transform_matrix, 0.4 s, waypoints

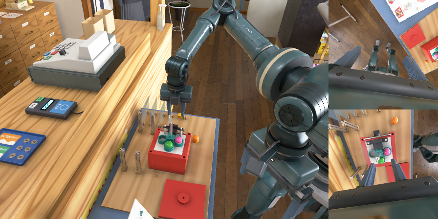R 350 -392 281, -7 -8 -99, -83 56 1, 40. L 406 94 448, 0 0 -100, 0 -100 0, 110. Base. Camera 717 275 876, -34 -72 -61, -91 42 1
right matrix: -0.559 -0.826 -0.073 0.350 -0.821 0.564 -0.084 -0.392 0.111 0.013 -0.994 0.281; gripper: 0.040
left matrix: 1.000 0.002 -0.001 0.406 0.002 -1.000 -0.001 0.094 -0.001 0.001 -1.000 0.448; gripper: 0.110
base: 0.000 0.000 0.000

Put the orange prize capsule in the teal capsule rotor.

right matrix: -0.385 -0.920 0.077 0.259 -0.877 0.391 0.280 -0.425 -0.287 0.040 -0.957 0.266; gripper: 0.046
left matrix: 1.000 0.002 0.001 0.406 0.002 -1.000 0.000 0.094 0.001 0.000 -1.000 0.448
